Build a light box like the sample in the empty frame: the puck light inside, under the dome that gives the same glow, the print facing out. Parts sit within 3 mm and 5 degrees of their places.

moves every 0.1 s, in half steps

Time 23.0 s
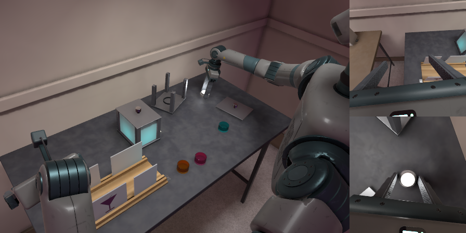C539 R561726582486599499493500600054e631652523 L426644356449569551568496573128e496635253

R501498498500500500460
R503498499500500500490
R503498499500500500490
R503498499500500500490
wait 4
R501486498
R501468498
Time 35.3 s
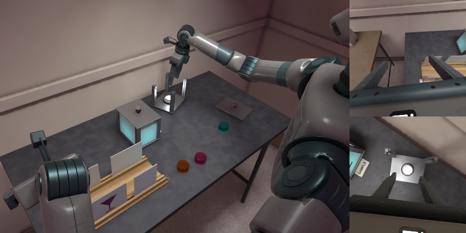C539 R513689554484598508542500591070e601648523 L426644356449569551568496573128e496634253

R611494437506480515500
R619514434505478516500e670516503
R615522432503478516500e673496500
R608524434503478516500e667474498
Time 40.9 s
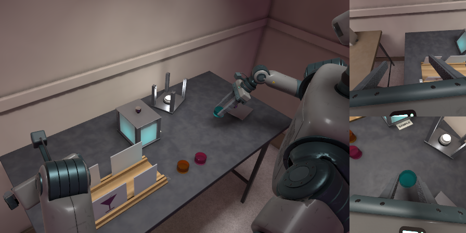C539 R567704516444583501501500600050e687663490 L426644356449569551568496573128e496635253

R402436569501522503500
R399448572501522503500
R395458575502524501500
R393466575499524502500
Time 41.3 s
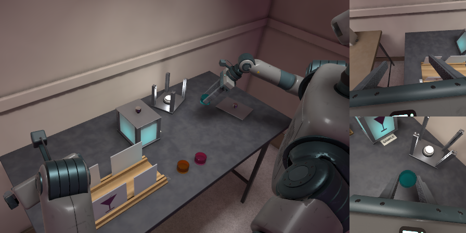C539 R548695529445583509516500599050e665662507 L426644356449569551568496573128e496635253

R391472576499524502500
R391478576501524503500
R388484577502524501500
R389492575502524501500
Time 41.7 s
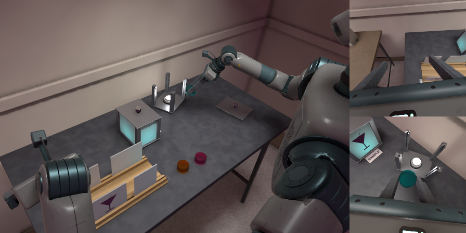C539 R532692541446583515528500596050e650663513 L426644356449569551568496573128e496635253

R389506575502524501500e361526507
R394522573501524503500e367530494
R403548565501522503500
R417568555502520501500
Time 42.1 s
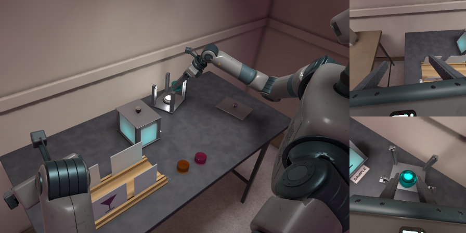C539 R514697553448583522540501591050e628667513 L426644356449569551568496573128e496635253

R443580538502514501500
R468580521
R487564508
R497546501
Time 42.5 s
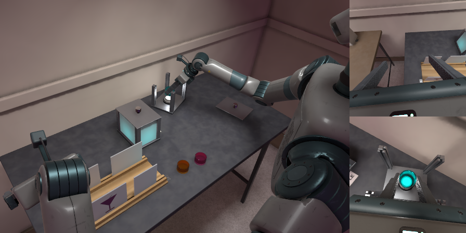C539 R508709558449583525545500589050e619671510 L426644356449569551568496573128e496635253

R503524499
R503512497
hold
hold
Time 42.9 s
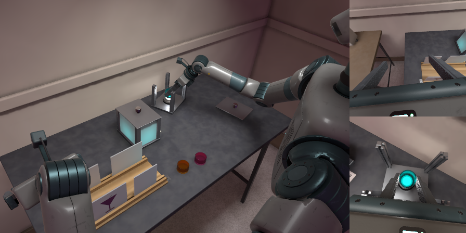C539 R508711557449582525545500589050e620672509 L426644356449569551568496573128e496635253

hold
R503504499
R503510499
R503516499
R503518499
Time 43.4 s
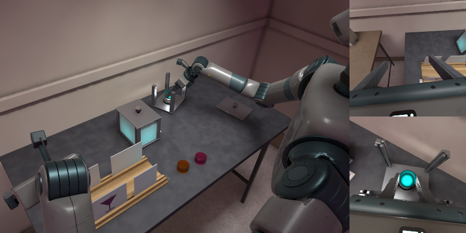C539 R508713557449582525545500589050e620673508 L426644356449569551568496573128e496635253

R503518499
R503516499
R503516499
R502514501
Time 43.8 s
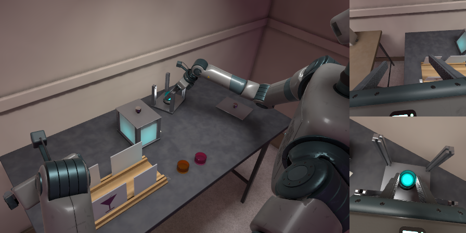C539 R508717557449582525545500589050e620674507 L426644356449569551568496573128e496635253

hold
hold
R503500499
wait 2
R503500499498502499520
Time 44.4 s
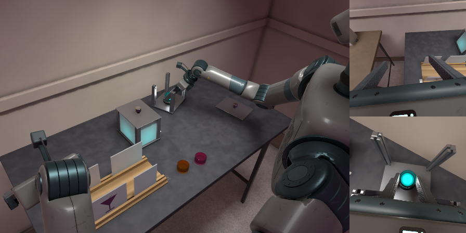C539 R508717557449582525545500589050e620674507 L426644356449569551568496573128e496635253

hold
hold
R500496500500500500500
hold
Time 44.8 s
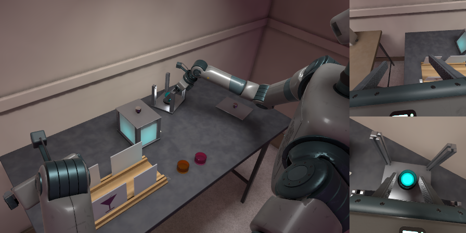C539 R508718557450583525545500589070e620674507 L426644356449569551568496573128e496635253

hold
hold
R502486501
R503468499
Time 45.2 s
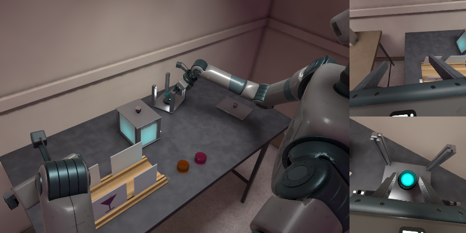C539 R508717557450583525545500589070e619674507 L426644356449569551568496573128e496635253

R501438496
R499414491500498500500e490480518
R490394473500494500500
R480386451500488500500
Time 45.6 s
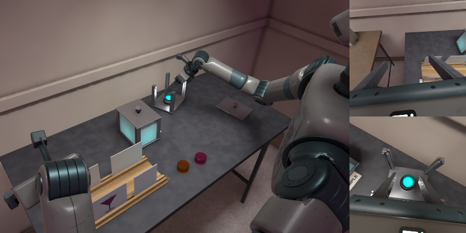C539 R507703555449583524544500590070e619671510 L426644356449569551568496573128e496635253

R467390426501482503500
R460404405501478503500
R453422388499474502500
R447438379500472500500e443496494
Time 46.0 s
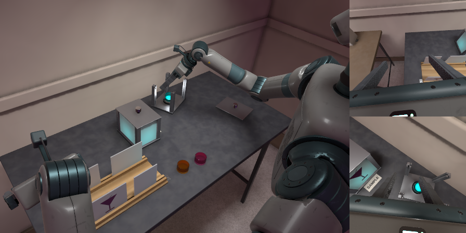C539 R500687539446582519532500595070e614667513 L426644356449569551568496573128e496635253

R444450374500470500500e439502486
R444460370499468502500e435506481
R442468367499468502500
R443474366499468502500
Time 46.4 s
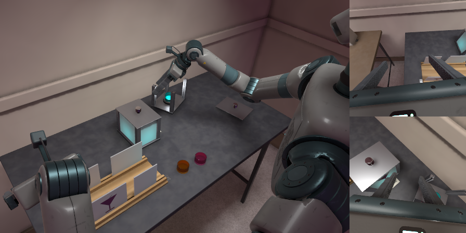C539 R490681518443582509515500599070e604668510 L426644356449569551568496573128e496635253

R443480366499468502500
R445486366499468502500
R447488373499470502500e432510465
R452492383499472502500e437512462
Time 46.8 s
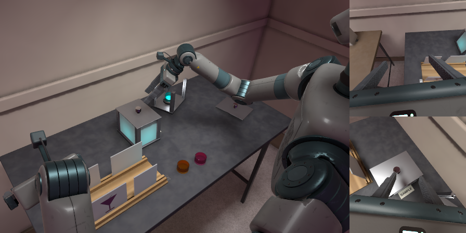C539 R480679496442581499497499600070e593669506 L426644356449569551568496573128e496635253

R462494410499478502500
R474498437499484502500
R488498467
hold
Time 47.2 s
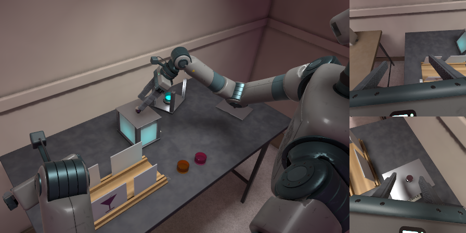C539 R476678485442581494488499599070e586670502 L426644355449569551568496573128e496635253

hold
hold
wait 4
R503498503
hold
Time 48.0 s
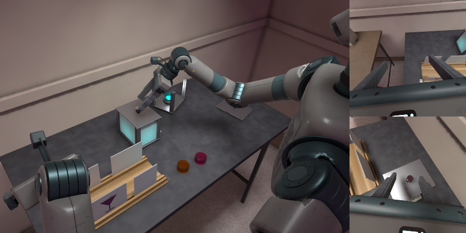C539 R476678485441581493488500599070e586670501 L426644356449569551568496573128e496635253

hold
hold
R497498489500498500466
R492498474500494500500
R478498444499486502500
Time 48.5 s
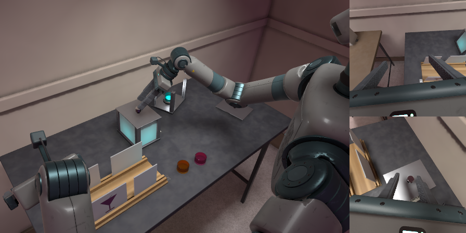C539 R475678484442581493487500599037e585670501 L426644356449569551568496573128e496635253

R467498420499480502500
R456498395499476502500
R451498381499472502500e432502450
R448500371499470502500
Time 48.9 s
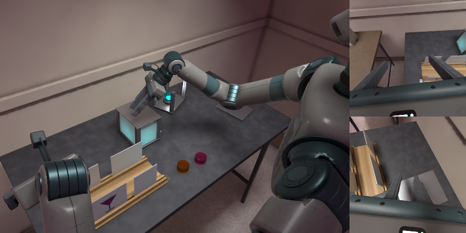C539 R468678468442580485474500597036e577670496 L426644356449569551568496573128e496635253

R448502369499470502500
R448502371499470502500
R448506371499470502500
R447508373499470502500e431494433
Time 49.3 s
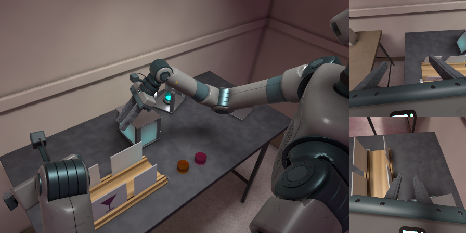C539 R459679446446580475458500591036e565669486 L426644355449569551568496573128e496634253

R447512373499470502500
R447516373497472501500
R448520376497472503500
R451528387499476504500
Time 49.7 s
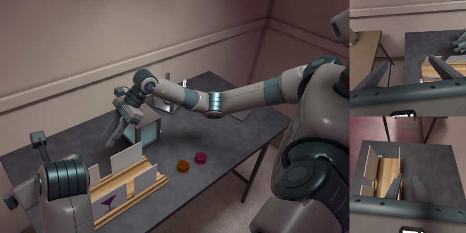C539 R449683425450580465443500582036e554668475 L426644355449569551568496573128e496635253

R456534403499480504500
R468536431499486502500e469498446
R480532458
R491520482
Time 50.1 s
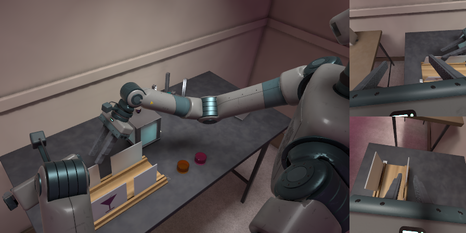C539 R442688411453579460435500576036e548667466 L426644355449569551568496573128e496634253

hold
R502500501
hold
hold
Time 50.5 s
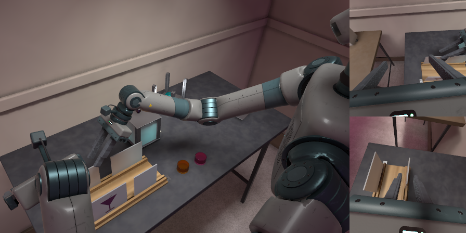C539 R442690410453579460435500576036e548667465 L426644356449569551568496573128e496634253

R497506497500498500500
R492514491
R483532482
R475546475
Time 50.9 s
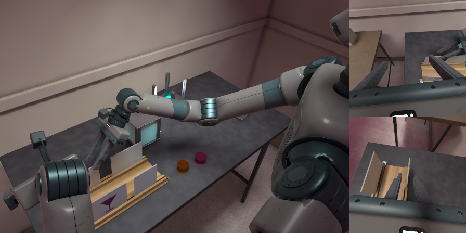C539 R440693409454579460435500576036e547667463 L426644356449569551568496573128e496634253

R471552472
R473548474
R481536481
R487524487
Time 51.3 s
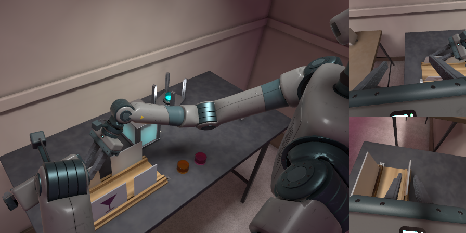C539 R435701404454579460434500575036e545667458 L426644355449569551568496573128e496634253

hold
hold
hold
R502498501500498500464
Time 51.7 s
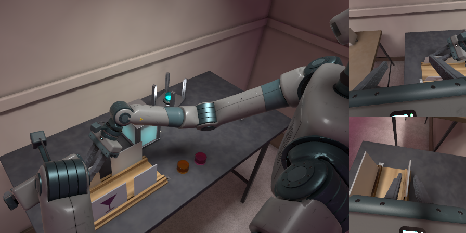C539 R434703404454579460435500576036e545668457 L426644356449569551568496573128e496634253

hold
hold
hold
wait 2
R502484501
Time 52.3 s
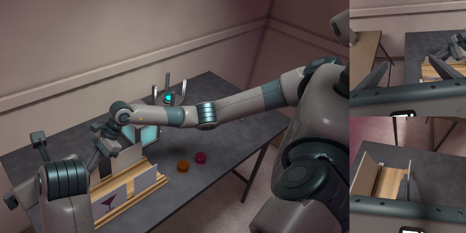C539 R434703404454579460434500575003e545667457 L426644355449569551568496573128e496634253

R504470501
R504444501
R505424504499502502500e484478505
R507398511e480470510
